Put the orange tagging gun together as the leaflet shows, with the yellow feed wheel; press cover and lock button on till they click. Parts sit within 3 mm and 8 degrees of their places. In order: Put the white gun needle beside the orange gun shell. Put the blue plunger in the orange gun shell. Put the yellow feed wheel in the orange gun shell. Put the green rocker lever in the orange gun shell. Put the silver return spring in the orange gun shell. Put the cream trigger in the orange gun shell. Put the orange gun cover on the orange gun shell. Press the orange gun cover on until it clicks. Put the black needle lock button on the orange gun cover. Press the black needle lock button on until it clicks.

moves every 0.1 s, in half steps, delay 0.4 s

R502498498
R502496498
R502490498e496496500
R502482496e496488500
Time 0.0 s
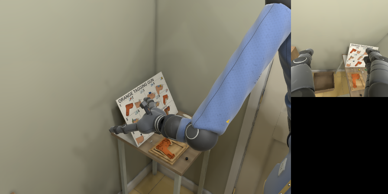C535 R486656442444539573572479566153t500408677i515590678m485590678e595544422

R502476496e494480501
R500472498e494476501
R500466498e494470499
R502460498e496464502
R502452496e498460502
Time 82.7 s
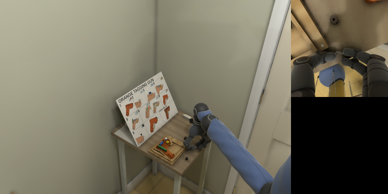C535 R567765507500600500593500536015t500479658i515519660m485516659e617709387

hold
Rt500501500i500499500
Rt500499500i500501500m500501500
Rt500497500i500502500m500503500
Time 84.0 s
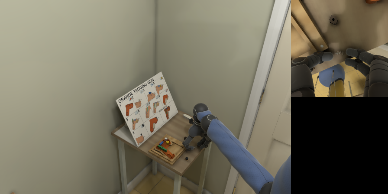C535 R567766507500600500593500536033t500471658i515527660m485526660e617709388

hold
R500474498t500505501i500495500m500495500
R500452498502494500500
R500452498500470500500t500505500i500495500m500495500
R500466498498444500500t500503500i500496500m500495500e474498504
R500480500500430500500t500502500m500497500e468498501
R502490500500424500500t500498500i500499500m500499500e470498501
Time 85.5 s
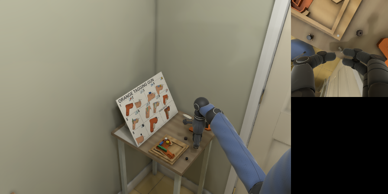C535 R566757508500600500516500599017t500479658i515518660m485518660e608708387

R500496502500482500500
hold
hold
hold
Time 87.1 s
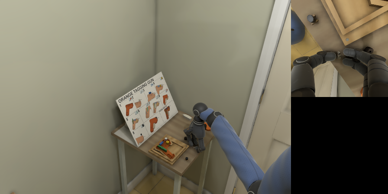C535 R566766509499600500467499594019t500479659i515519660m485520660e607708389

Ri500495500
Rt500504500i500495500m500495500
Rt500503500i500495500m500495500
Rt500503499i500495500m500495500
Rt500504499i500495500m500495500
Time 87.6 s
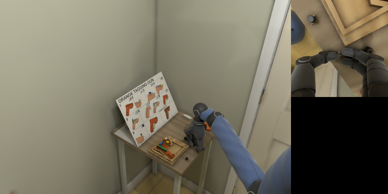C535 R566766509499600500467499594010t500484659i515516660m485516660e607708388

Rt500500499i500499499m500500499
Rt500501499m500499499
hold
Rt500502499i500498499
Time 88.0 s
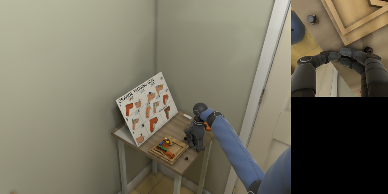C535 R566766509499600500467499594003t500486659i515511661m485511660e607708388

hold
R500490498
R500478498
R500468498
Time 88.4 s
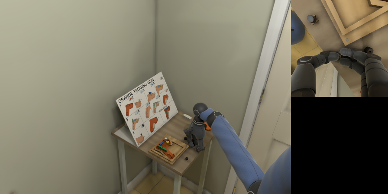C535 R566766509499600500467499594003t500486659i515511660m485511660e607708388

R500462498e471496507
R502468498e475496508
R502482498e489496507
Re499498508
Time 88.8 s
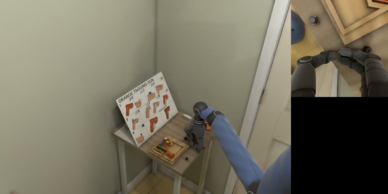C535 R566764509499600500467499594003t500486659i515511660m485511660e606708388

hold
hold
R490480495500506500500
R475468492498514500500
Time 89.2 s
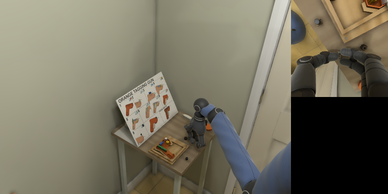C535 R566758509498600500467499594003t500486659i515511660m485511660e602707388

R445470483498532502500
R422484475498548502500
R411492468496558502500
R411496466496564502500
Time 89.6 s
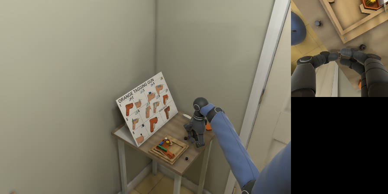C535 R564756509498600500470499595003t500486659i515511660m485511660e601707388

R417498462496568502500
R427498459496570504500
R440498458496570504500
R452500459496568502500
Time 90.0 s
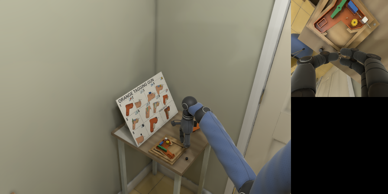C535 R547753503497600498507503600003t500486659i515511660m485511660e598707387

R467506465496558502500
R479514470496544502500
R490524481496526502500
R499528494
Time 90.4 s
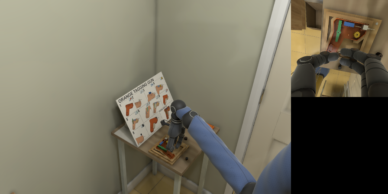C535 R532754495495600496557507582003t500486659i515511660m485511660e598707385

R502516500
R502502498502498500500
hold
hold
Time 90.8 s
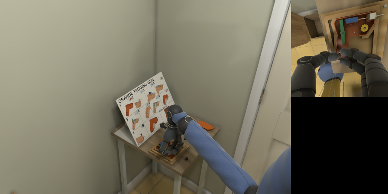C535 R528757490493600494577509563003t500486659i515511660m485511660e599707383

R500496498500504500500
R500496498500506500500
R500496498500506500500m500498499
R502496498500506500500
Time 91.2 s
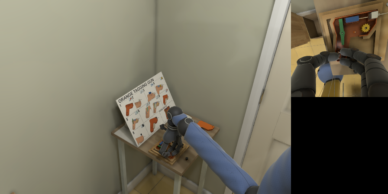C535 R528760490493600494577509563003t500486659i515511660m485511660e600708382

R502498498
hold
R500500498
hold
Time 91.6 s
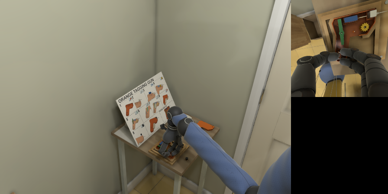C535 R528759490493600494580509560003t500486659i515511660m485511660e600708382

hold
hold
Rt500501500i500499499m500499499
Rt500499500i500499500m500499500
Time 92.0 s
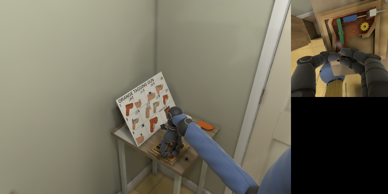C535 R528760490493600494580509559003t500486659i515511660m485511660e600708382

Rt500498500i500502500m500502500
Rt500497500i500503500m500503500
Ri500505500m500504500
Ri500503500
hold
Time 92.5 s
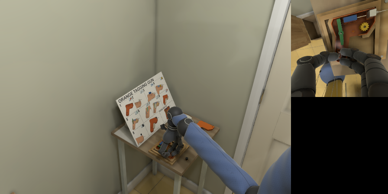C535 R528760490493600494580509559003t500486659i515511660m485511660e600708382

hold
hold
hold
R502482496
R502468496
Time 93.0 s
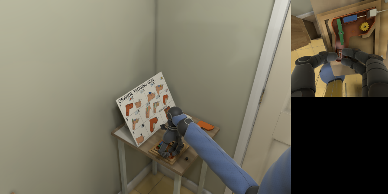C535 R528760490493600494580509559010t500483659i515515660m485515660e600708382

R500460498e489496507
R500456498e487496509
R500460498e491496511
R500468498e493498511
R500480498e493498509
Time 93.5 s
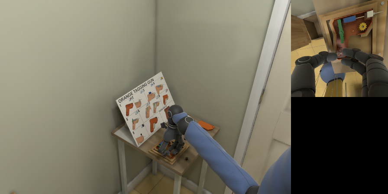C535 R528757490493600495580509559010t500483659i515515660m485515660e600708382

Re495498506
hold
hold
Rt500499500i500501500
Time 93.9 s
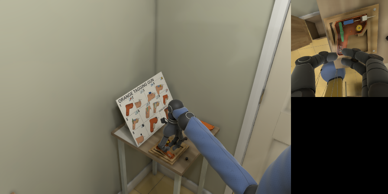C535 R528749490493600495580509559010t500483659i515515660m485515660e599707383

Rt500491508i500509508m500509508
Rt500470519i500532519m500532519
Rt500446520i500551519m500551519
Rt500439509i500558509m500558509
Rt500459500
Rt500476495i500523497m500523497
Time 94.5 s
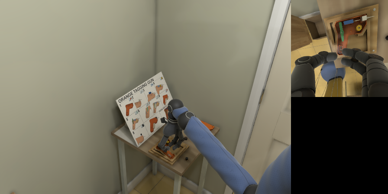C535 R528749490493600494580509559014t500481661i515517662m485517662e599707383

Ri500512498m500512498
Rt500495499
Ri500503499
R504496500t500505500i500496500m500496500
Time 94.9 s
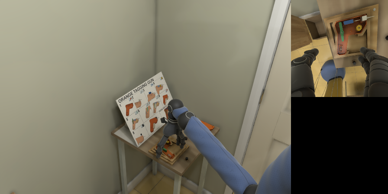C535 R528749490493600494580509559139t500417679i515579681m485578680e599707383

R510498517500502498500t500513500i500488500m500488500
R519498534500506496500i500489500
R524498546500506498500t500510499i500490499m500490499
R525496551502506498500t500507499i500490499m500490499
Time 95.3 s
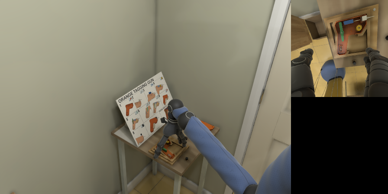C535 R528749490493600494580509559153t500407677i515590678m485590678e599707383

R525496551502506496500t500506500i500489500m500489500
R526498549502506496500t500506500i500488500m500488500
R527496551502506498500t500507500i500488500m500488500
R528496549502506498500t500507500i500489500m500488500
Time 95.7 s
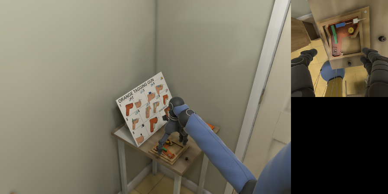C535 R531749495494600494582508557136t500420677i515578679m485579679e599706389

R527496551502506496500t500508500i500488500m500488500
R526496549502506496500t500508500i500488500m500488500
R525496551502506496500t500509500i500488500m500488500
R525496551502506498500t500509500i500488500m500488500
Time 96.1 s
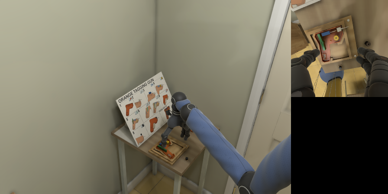C535 R537749508496600496585506553111t500430677i515563678m485563678e600705397

R527494551502506498500t500510500i500488500m500488500
R528494549502506496500t500509500i500488500m500488500
R528496549502506496500t500512500i500488500m500488500
R526496549502506496500t500512500i500488500m500488500
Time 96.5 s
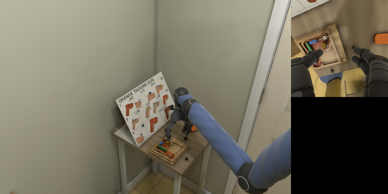C535 R542750520499600496587503549087t500439677i515549678m485548678e601702407

R525494551502506498500t500512500i500489500m500490500
R525494551502506498500t500512500i500495500m500495500
R527496551504506496500t500512500i500496500m500496500
R528496549504506496500t500512500m500498500
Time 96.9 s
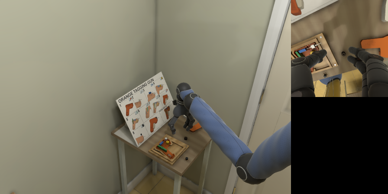C535 R547750530501600497589501546064t500449677i515536678m485536678e603699416

R528496549502506498500t500507498i500493498m500493498
R527496551502506498500t500502500i500499500m500499500
R526498549502506496500t500506499i500496499m500496499
R526500549504506496500t500514496i500491497m500491497
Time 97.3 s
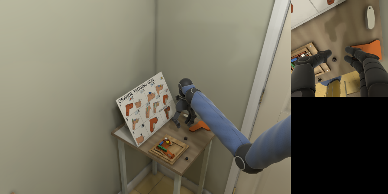C535 R553750543503600498591498541036t500467677i515525678m485525678e604695425

R528500549504506498500t500501500i500501500m500501500
R528500549502506498500i500505501m500505501
R524498542502506498500t500493503i500507502m500507502
R519498536504506498500
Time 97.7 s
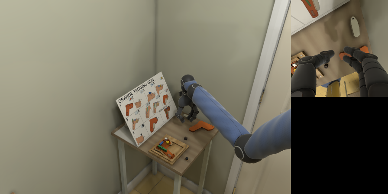C535 R559750555505600499593496537025t500474676i515521678m485521677e605690435

R512498519
hold
hold
hold
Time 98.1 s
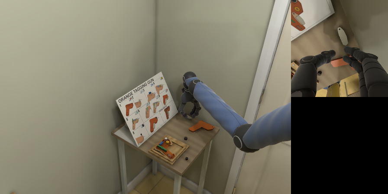C535 R564751566507600500594494532024t500476676i515522677m485522677e605685443

hold
hold
hold
hold
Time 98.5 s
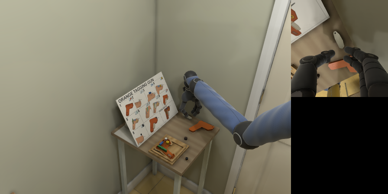C535 R565752569507600501595493531026t500475677i515523678m485523678e605684445

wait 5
R506510503504500496500
R511524507507500493500
R512530505507498493500
R510526503507500495500
R506524501
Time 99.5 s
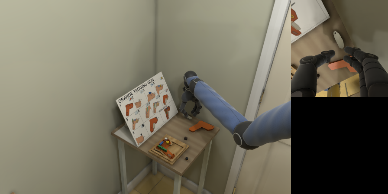C535 R565752569508600501595492531026t500475677i515523678m485523678e605684445

R502516498
R500506498e501494508
hold
hold
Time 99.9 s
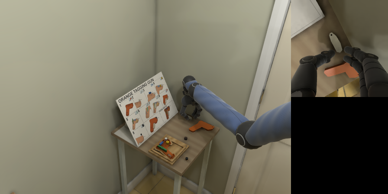C535 R568759570513599505594486530026t500475677i515523678m485523678e608684446

hold
Rt500504500i500496500m500497500
Rt500505500m500496500
Rt500505500i500495500m500496500
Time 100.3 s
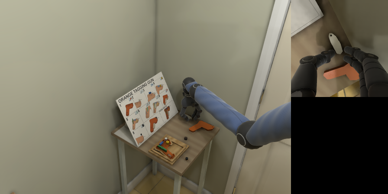C535 R567761570513599506594486530025t500475677i515523678m485523678e609684446

Rt500505500i500495500m500496500
Rt500505500i500496500m500496500
Rt500501500i500501500m500496500
Rt500499500m500496501
Ri500500499m500496500
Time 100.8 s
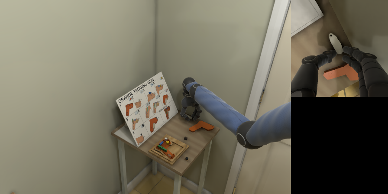C535 R567761570512599506594486530017t500480677i515519678m485519678e609684446

Ri500499500m500495500
Rm500494500
Rm500495500
Rt500501500m500499500
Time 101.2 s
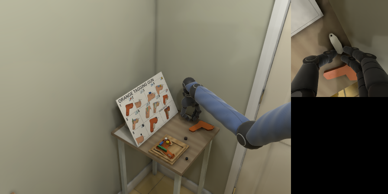C535 R568761570512599506594486530014t500481677i515520678m485515678e609684446

Rt500504499i500497499m500499499
hold
Rt500504499i500496499m500499499
hold
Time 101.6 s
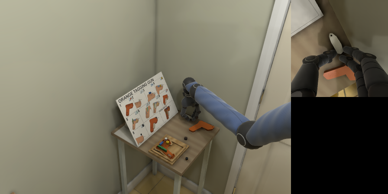C535 R568761570512599506594486530011t500481677i515519678m485509678e609684446

R500494498m500499500
R500484498i500495499
R500470498
R500462498
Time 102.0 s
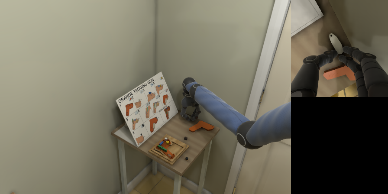C535 R567761570512599506594486530009t500483677i515519678m485508677e609684446

R500460496
R502474496
hold
hold
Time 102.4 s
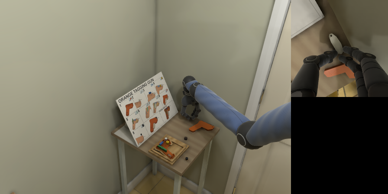C535 R567757571512599506594486530008t500483677i515519679m485508677e609684446

hold
R495482486
R487470469500502500500
R473474443502506500500
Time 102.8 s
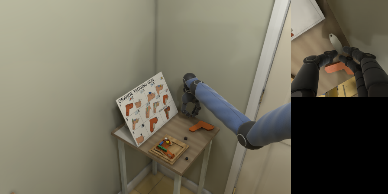C535 R568754570512599506594486530008t500483677i515519679m485508677e610684445

R461486420500508500500
R454492409500508500500
R452494407500508500500
R454498407498510500500
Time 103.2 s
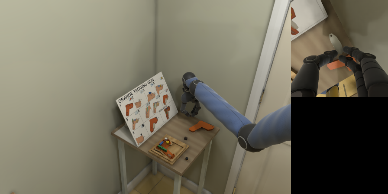C535 R566751568512599506595486530008t500483677i515519679m485508677e610686443

R455500405498510500500
R453498405498508500500
R453498405498508500500
R453500405498510500500
